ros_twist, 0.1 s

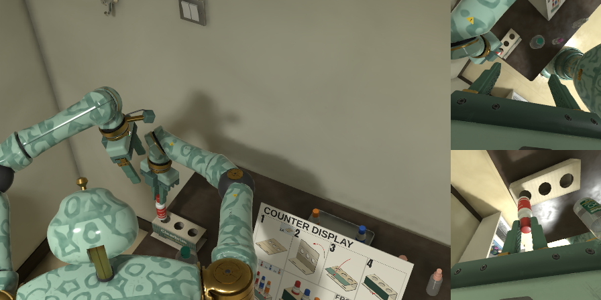R 572 -84 159, -12 13 -98, -71 -70 0, 18. L 452 -59 442, -4 -26 -97, -99 15 0, 84. Base. Camera -659 -202 1650, 68 -5 -73, -11 -99 -4

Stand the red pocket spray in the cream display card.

right_twist: {linear: {x: 0.002, y: -0.038, z: -0.046}, angular: {x: 0.00, y: 0.00, z: 0.00}}
right_gripper: {position: 0.009}
left_twist: {linear: {x: 0.000, y: 0.000, z: 0.000}, angular: {x: 0.00, y: 0.00, z: 0.00}}
left_gripper: {position: 0.084}
cmd_vel: {linear: {x: 0.000, y: 0.000}, angular: {z: 0.00}}
